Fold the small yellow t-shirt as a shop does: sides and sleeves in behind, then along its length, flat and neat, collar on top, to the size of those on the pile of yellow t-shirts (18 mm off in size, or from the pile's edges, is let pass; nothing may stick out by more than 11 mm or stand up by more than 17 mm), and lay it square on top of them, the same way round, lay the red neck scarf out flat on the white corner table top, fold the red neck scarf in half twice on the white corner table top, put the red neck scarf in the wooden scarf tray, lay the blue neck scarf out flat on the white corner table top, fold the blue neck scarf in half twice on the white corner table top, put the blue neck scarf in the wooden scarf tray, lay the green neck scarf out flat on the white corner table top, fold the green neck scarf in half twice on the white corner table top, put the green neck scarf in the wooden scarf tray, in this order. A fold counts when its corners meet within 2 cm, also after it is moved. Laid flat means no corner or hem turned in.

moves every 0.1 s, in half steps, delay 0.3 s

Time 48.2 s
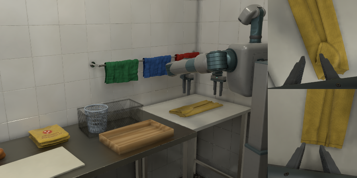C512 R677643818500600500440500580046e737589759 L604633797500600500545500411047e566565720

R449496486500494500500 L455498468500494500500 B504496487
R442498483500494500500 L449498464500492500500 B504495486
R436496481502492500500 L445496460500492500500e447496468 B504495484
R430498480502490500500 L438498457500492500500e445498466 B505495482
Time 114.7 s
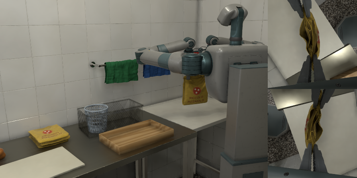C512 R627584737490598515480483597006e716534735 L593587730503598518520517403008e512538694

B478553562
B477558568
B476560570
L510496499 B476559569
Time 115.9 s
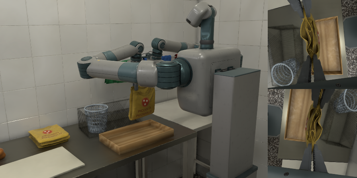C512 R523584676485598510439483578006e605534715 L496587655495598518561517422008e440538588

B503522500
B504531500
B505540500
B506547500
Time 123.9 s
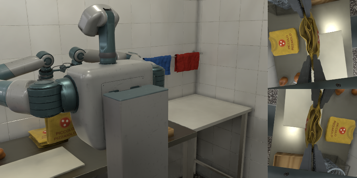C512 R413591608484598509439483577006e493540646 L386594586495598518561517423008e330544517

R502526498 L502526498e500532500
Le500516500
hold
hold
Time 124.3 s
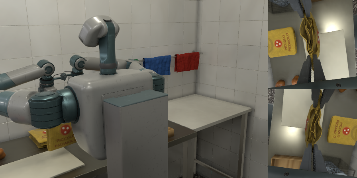C512 R413600608484598509439483577006e493550646 L386603586495598518561517423008e330554517

hold
hold
R496498504 L496498504
R491498511 L489498509
R483496517 L483498515498500498500
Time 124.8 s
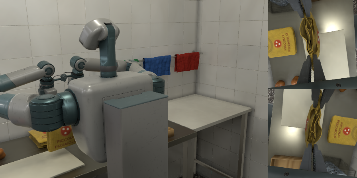C512 R413602608484598509439483577006e493552646 L386604586495598518561517423008e330556517

R480498522498500500500 L478498520
R478498526498500498500 L476498524
R476498528498500498500 L472498528498502498500
R474498530498500498500 L470498531
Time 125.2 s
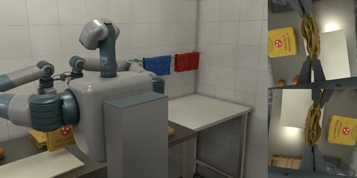C512 R411602609484598509439483577006e493552646 L384604588495598517561517423008e330556517

R473498532 L469498533498502498500
R469498537498502498500 L467498535
R467498539498502498500 L465498537498500498500
R465498541498502498500 L463498541498500498500
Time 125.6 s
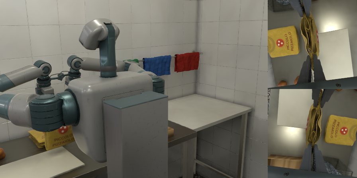C512 R407602614485599508439485577006e491552646 L380604592496599516561515422008e330556517

R465498543498500498500 L461498543498500498500
R464498545498500498500 L462498545498500498500
R464498547498500498500 L460498546498500498500
R462498549 L460498548498500498500
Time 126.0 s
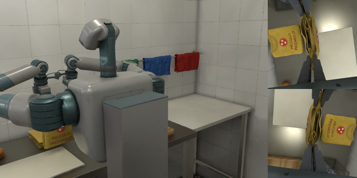C512 R402602620487599506439487578006e489552645 L374604598498599514561513422008e331556519

R460498550498500498500 L460498548498500498500
R458500552496500498500 L458500550498500498500
R458502554 L458502552498500498500
R459506556496500500500 L458504554500500498500
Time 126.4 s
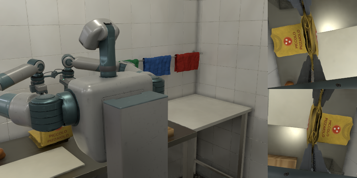C512 R396602628488599504439489578006e485553644 L367604606499599512561510421008e333556523

R459508556 L458506554500500496500
R459510556498500500500e458498481 L460508553
R458512554498500502500 L460510552
R458514554 L462514549502500500500
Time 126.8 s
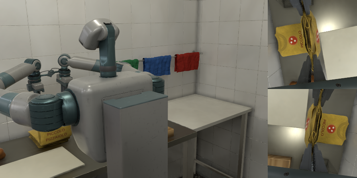C512 R389602637489599502439492579006e479553642 L360605615501599511561508421008e336556528

R460520552 L462520547
R462528549502500504500 L464526545504500500500
R464534547 L466532545
R466538545502500506500 L465536543506500501500
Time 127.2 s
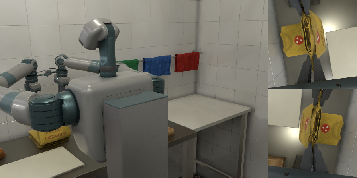C512 R382604645489599500439493579006e473553639 L355606623503599510561506421008e341556533

R467538541 L469538541
R471540539504500506500 L471538537506500503500
R473540536 L473538534
R475540532506500503500 L475538532506500505500
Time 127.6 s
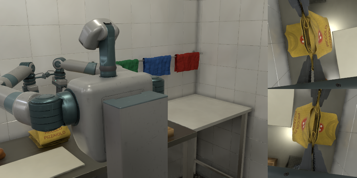C512 R375610654488599500439492579006e467555636 L348612631504599512561507421008e345558539

R476538530506500503500 L476536528506500505500
R478538528508500505500 L480536526506500505500
R480538526508500505500 L480536524506498505500
R484538523508500505500 L484536521506500505500
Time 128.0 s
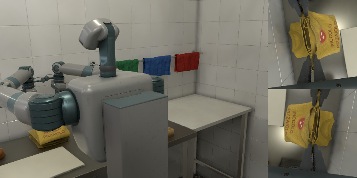C512 R370617661485599501439490579006e461558633 L343618638502599514561510421008e349561543

R486536521506500505500 L486534519508500505500
R487532517506500505500 L487530515508500505500e511514511
R489530513506500505500 L489528513506500505500
R491526511506500505500 L491526511506500505500
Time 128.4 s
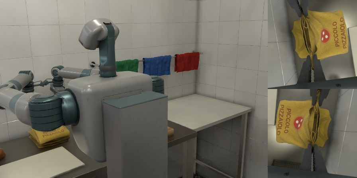C512 R367623666483598505439485578006e458562631 L339625642500598517560514422008e352564545

R493524509506500505500 L493522509
R497514506
L498506500502498502500
hold
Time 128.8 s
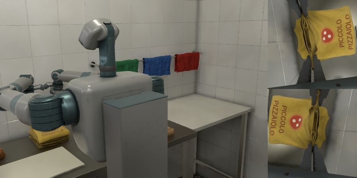C512 R364629668480598508440481578006e457565630 L337630645497598521560518422008e352566546

hold
hold
hold
hold
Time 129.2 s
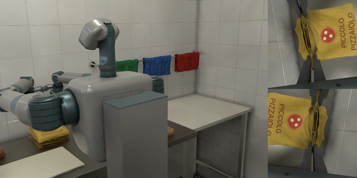C512 R363631670479597510440479577006e457566630 L336632646496597522560520422008e353567546

hold
R502498496 L501496494
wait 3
L502498498
hold
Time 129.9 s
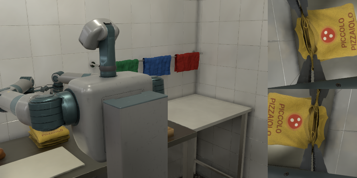C512 R363631670479597510440479577006e457566630 L336632646495597522560521423008e352567545

hold
R502500500 L500502500
R500506502 L498506502502500502500
R499512506502500502500 L497510506
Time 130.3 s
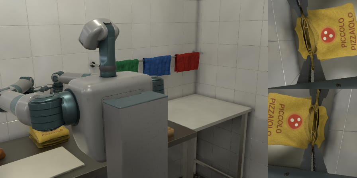C512 R363631669479597510440479577006e457566630 L336632646495597522560520423008e352567546

R497516508504500502500 L495514508504500502500
R495520510504500504500 L493518511504500504500
R493522511504500504500 L493522513504500504500
R493524511506500503500 L491524513506500505500
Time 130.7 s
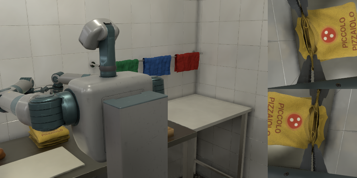C512 R363632670479597510440478577006e457567630 L335633647495597523560521423008e353568546

R491524513506500505500 L491526513
R491526513506500505500 L489526513506500505500
R493528513506500505500 L491526513506500505500
R493530511506500505500 L491524513506500505500
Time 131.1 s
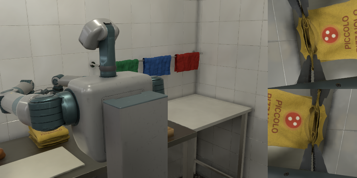C512 R361636673477596513440476577006e455569628 L334637649493596525559524423008e355570548

R495528510506500503500 L493524511506500503500
R495526510506500503500 L493524509506500503500
R497524508506500503500 L495522506506500503500
R499520506 L494518504
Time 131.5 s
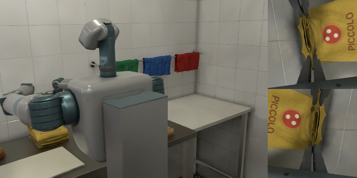C512 R359641675474595516441471576006e455572628 L332642652491595528559528424008e357572549

R500516504504500504500 L496514502504500504500
R500508502 L498508500
R502504500
hold
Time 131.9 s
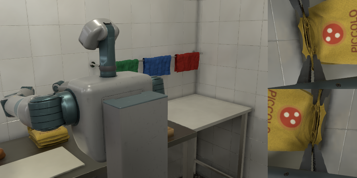C512 R358645677473594518442469575006e454574626 L331646654490595531558531425008e358575549

hold
hold
hold
hold
hold
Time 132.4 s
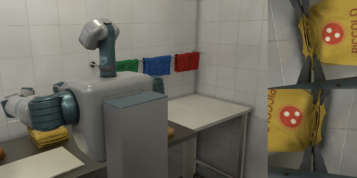C512 R358647678472594519442467575006e454575626 L330647654489594532558532425008e358576549

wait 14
R502496500500500500508 L500496498500500500506
R500494502500500500519 L498494500500500500517
R496492504 L496494504
R495492506500500500511 L497492506500500502511
R495490506 L495492508
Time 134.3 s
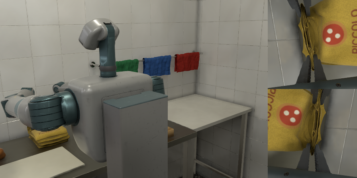C512 R358647678472594519442467575025e454575626 L330647654489594532558532425023e358576549

R495490506 L495490506
R498486502 L496486504
R502480500 L498480500
R506474496 L502472498
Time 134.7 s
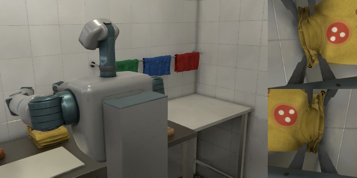C512 R357646679472594519442468575036e450574623 L329646656489594531558532425036e362574553

R508468495 L503468494
R507462493502500502500 L505462494502500502500
R509458491504500504500e524486526 L505460490504500502500
R511456489504500504500e537486531 L507458485506500503500
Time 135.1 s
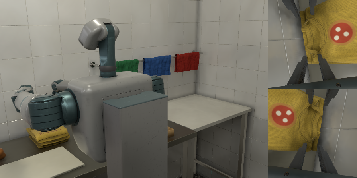C512 R356643681472594519442468575036e446572620 L327643658488594531558532425036e367572557

R513458485506500503500e541486533 L508458481506500503500
R516460481506500505500e543486535 L512458479506500503500e447492462
R518462476 L514458479506500503500
R520464478504500506500 L516462477506500503500
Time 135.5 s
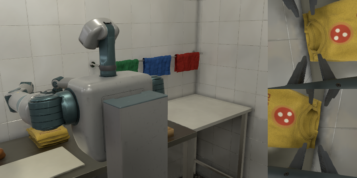C512 R356637680471593521443465574036e452570625 L328638657487593533557535426036e362570553

R520468476 L518468474504500504500
R520474478504500504500 L514474475504500502500
R516478481 L512478479504500502500
R513486485 L509486485
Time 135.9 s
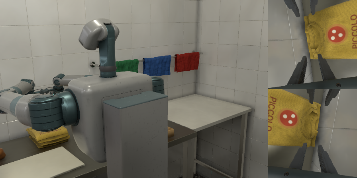C512 R359631677468592524444461573036e460567632 L330631654485592537556539427036e352569545

hold
hold
hold
hold
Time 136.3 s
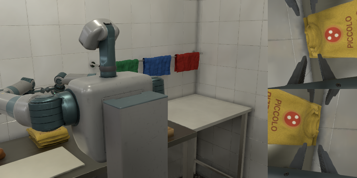C512 R361628675467591526444459572036e466566636 L331628651484591539556541428036e347568540

hold
R511496485502500502500 L513496485500500502500
R518496472504500504503 L522496474502500504503
R529496457504500504500 L533496461504500504500
R534498449506500503500 L540496454506500505500
R537498441506500505500 L546498448506500505500e466506457
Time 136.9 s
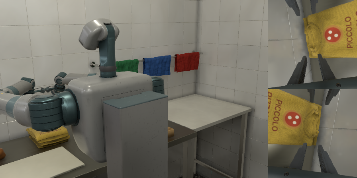C512 R361628674467591526444459572036e467566636 L332628651484591539556541428036e346568539

R539500439506500505504 L549500444506500505505
R543500434509500507500 L551502442506500505500
R543502434509500507503 L553502441508500505500
R544502432509500507500e539504515 L553504441509500507500
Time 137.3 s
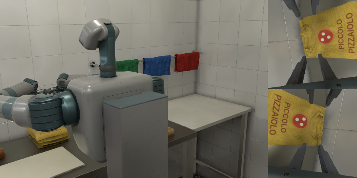C512 R366628667465589529445455571039e475567640 L337628645481589541555545429039e340569532

R543504434509500507503e533508511 L553504441511500507505
R541504436511500507500 L549504444511500509500
R539506441511500507500 L548504446511500509503
R536508445511500507500 L544508450511500509500
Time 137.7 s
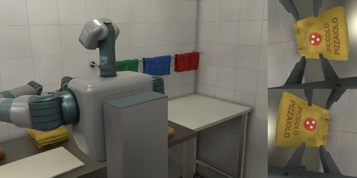C512 R372628657462586534447450569046e483568643 L345629636477586545553550431044e335570524

R532508451511500507505 L540510454509500507503e490516477
R528512455511500507500 L535512461509500507500e492516481
R525514462511500507503 L529512467511500509500e497516488
R520514470511500507500 L524514474511500509500
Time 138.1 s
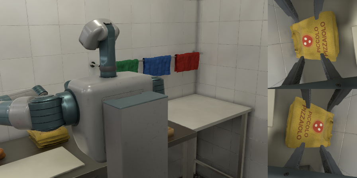C512 R379629647458582539450443565049e489570645 L353629627473582551550557435052e331573518

R516514477511500507500 L518516478509500509503
R513518483509500507500 L515518483509500507500
R509524487506500505500 L511524487
R507536489 L507534491
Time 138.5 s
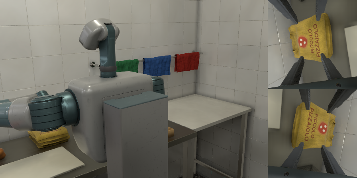C512 R383632641455578544452437562057e491573645 L358632622469577555547563438055e330576515

R505546492 L505546494
R503550494 L504550496
R502546498e498524494 L502546498
R500540500 L500540500
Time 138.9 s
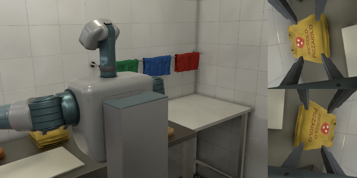C512 R384635639452574547455433559057e492577645 L360636620466574558545567441058e330580513

R498532502 L498530502
L498520502
R500508500
hold
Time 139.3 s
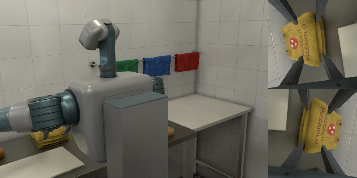C512 R384643638452574547454433559057e492582644 L360643619466574558545567441058e331585513

R502500500
L502498498
hold
hold
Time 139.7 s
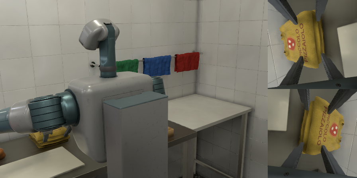C512 R384646639452574547454433559057e492583643 L359646620467574558545567441058e332586513

hold
R500498500 L502498500
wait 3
R500498500502500502496 L500498500502500502495
R498498500504500502490 L498498502504500504490
R498500502504500504500 L498500502504500504500
